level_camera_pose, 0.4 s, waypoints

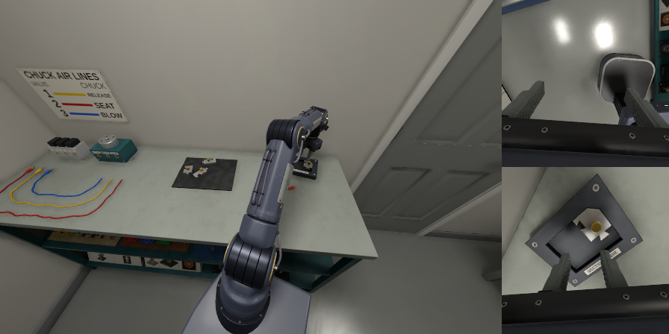R 274 565 646, 0 100 0, 58 0 -81, 40. L -519 403 -308, 0 100 0, 40 0 91, 110. Base. Head -66 45. Camera 657, 0 71 71, 100 0 0
R569641412500600500558500419040 L370601173500600500540500591110 B500500500 E500500

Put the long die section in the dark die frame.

R531639409500600500556500417040 E501500
